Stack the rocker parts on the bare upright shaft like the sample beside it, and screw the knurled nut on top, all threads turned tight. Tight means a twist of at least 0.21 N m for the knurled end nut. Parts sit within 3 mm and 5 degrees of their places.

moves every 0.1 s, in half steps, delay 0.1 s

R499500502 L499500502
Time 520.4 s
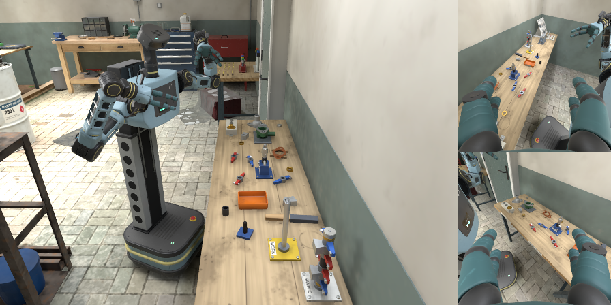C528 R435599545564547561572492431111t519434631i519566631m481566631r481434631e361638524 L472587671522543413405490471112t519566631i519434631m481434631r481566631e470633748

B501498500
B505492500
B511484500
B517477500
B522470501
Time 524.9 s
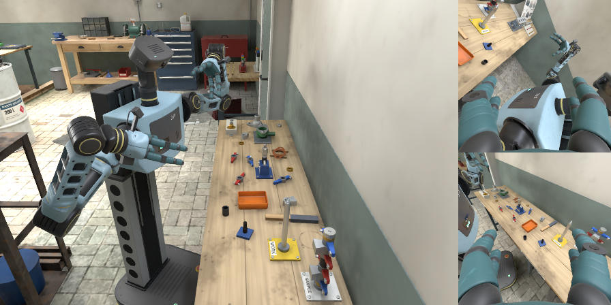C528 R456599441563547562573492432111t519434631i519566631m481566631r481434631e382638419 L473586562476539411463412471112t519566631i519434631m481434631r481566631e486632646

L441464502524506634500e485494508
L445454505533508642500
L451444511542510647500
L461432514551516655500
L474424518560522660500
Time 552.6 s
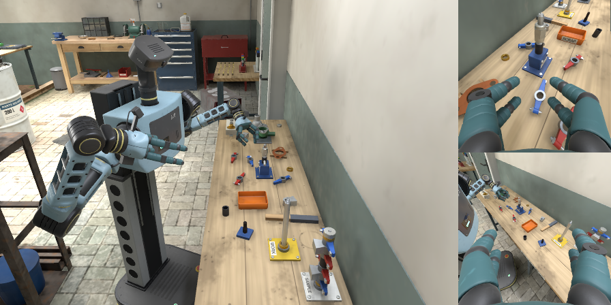C528 R456599441563547562573492432111t519434631i519566631m481566631r481434631e382638419 L524677608531559426408500461045t519530631i519470631m481469631r481530631e435666633

L495524475
hold
L498502499500502500500
hold
hold
L502530491
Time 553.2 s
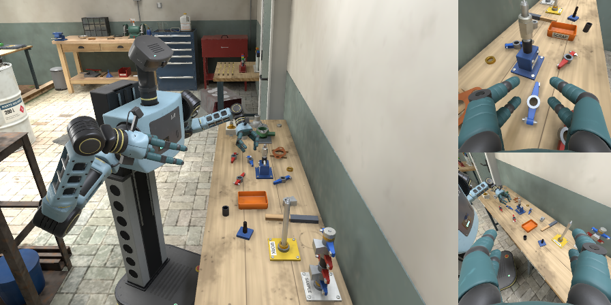C528 R455599442563547562573492432111t519434631i519566631m481566631r481434631e382638419 L524680604527559424406500467045t519530631i519470631m481469631r481530631e436666633

L507558482
L507572482
L505568488t500494500i500505500m500506500r500494500
L501548496t500488500i500511500m500512500r500488500
Lt500488500i500511500
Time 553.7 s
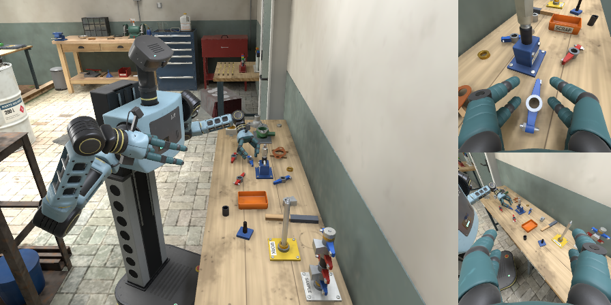C528 R456599441563547562573492432111t519434631i519566631m481566631r481434631e382638419 L525691602527559423406500467040t519528631i519471631m481471631r481528631e436669630

L499512502t500489500i500511500m500511500r500489500
L499506502t500499499i500502499m500503499r500498499
Lt500498498i500505498m500508497r500493497
Lt500496497i500509496m500514495r500487495
Lt500494498i500511496m500516495r500485495
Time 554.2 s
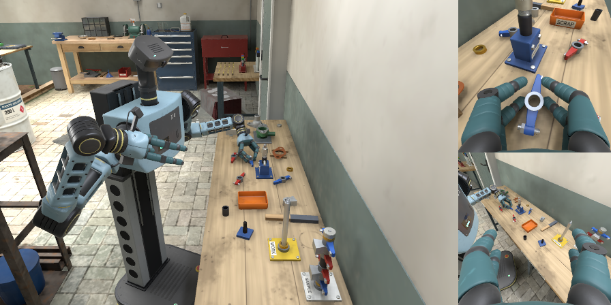C528 R455599441563547562573492432111t519434631i519566631m481566631r481434631e382638419 L525694602527559424406500467020t519518630i519481630m481478631r481521631e436669630

Lt500495498m500515495
hold
Li500501500
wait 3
L502502501
hold
hold
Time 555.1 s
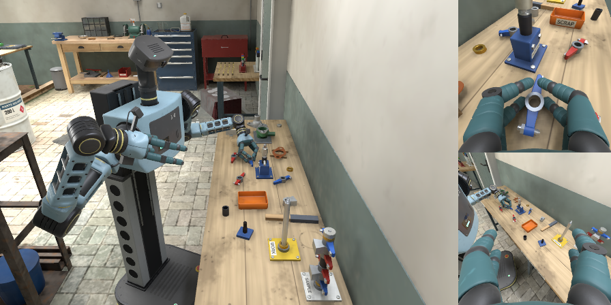C528 R455599441563547562573492432111t519434631i519566631m481566631r481434631e382638419 L525694602527559424406500467004t519512627i519491627m481479631r481520631e436669630

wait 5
L493474486498508499500
L485448469498516499500
L474426435498530496500
L463420405498542496500
L460424381497548497500
